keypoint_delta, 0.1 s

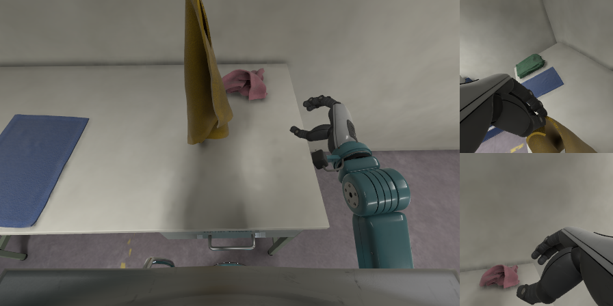R 168 370 335, -50 58 65, 51 -41 76, 50, tips 15 14 125, 21 79 125, 4 80 126. L -66 132 406, -3 97 24, 100 0 10, 0, tips 14 -43 123, 22 -52 124, 3 -56 126. Base. Head 0 57. Camera 1424, 0 84 54, 100 0 0

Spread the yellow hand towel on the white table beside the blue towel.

R490498498493494503511502505t500499500i500501500m500500500 L500500504500500502500500502t506474486i497517491m502512494 B500500500
